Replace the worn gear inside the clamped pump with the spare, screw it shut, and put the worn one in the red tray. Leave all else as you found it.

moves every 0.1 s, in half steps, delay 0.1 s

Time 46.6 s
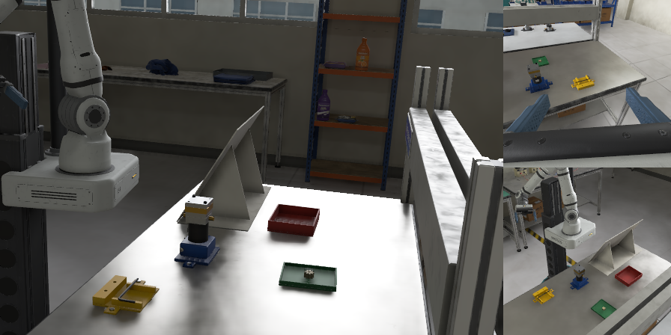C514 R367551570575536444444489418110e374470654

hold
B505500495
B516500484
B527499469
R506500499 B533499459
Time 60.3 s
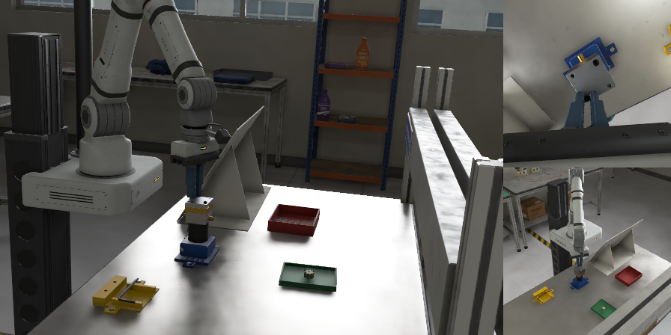C514 R472599576500600500439500421008e427478629

hold
R500500500500492500500
R500500500500456500500
R500500500500418500500
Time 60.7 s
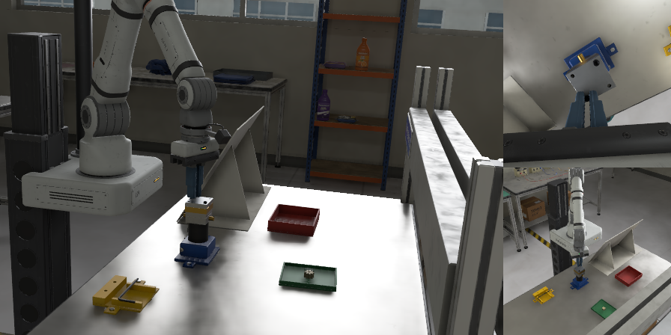C514 R472599576500600500441500419007e427478629

R500500500500400500500
R500500500500398500500
R500500500500398500500
R500498500500396500500
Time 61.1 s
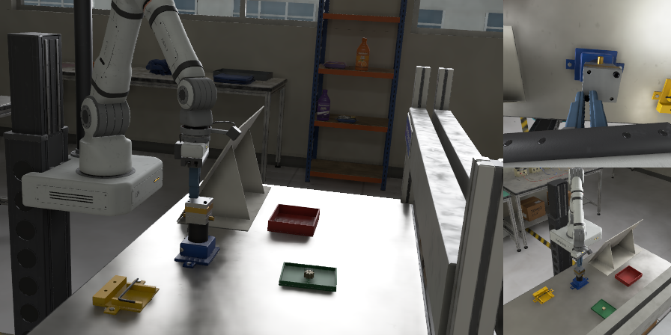C514 R472599576500600500505500400007e427478629

R500500500500396500500
R500500500500398500500
R500500500498398499500
R501500498498396499500
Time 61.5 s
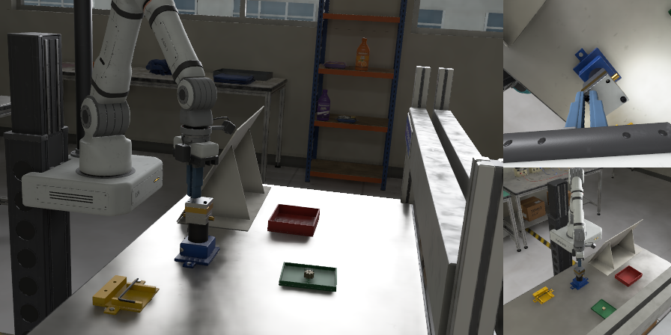C514 R472599576500600500574501433007e427478629

R501500498500396500500
R501500498499396502500
R501500498499398502500
R501498498500398500500
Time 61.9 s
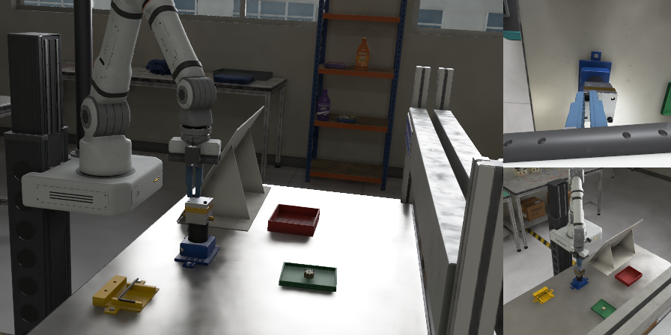C514 R472599576500600500600500505007e427478629

R501500498500396500500
R501500498500396500500
R503500500498396499500
R503498500498398499500
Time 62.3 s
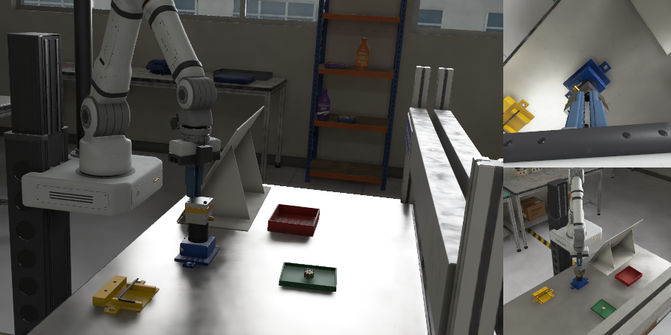C514 R472599576500600500568500574007e427478629

R503498500500398500500
R503498500500396500500
R503498500500396500500
R503498500500398500500
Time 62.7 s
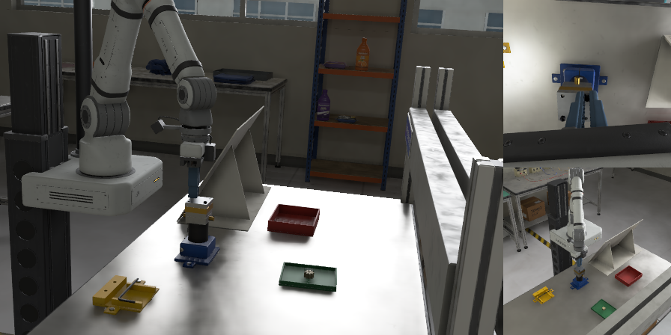C514 R472599576500600500496500600007e427478629

R503498500498398499500
R502498501498396499500
R502498501500396500500
R502498501500396500500
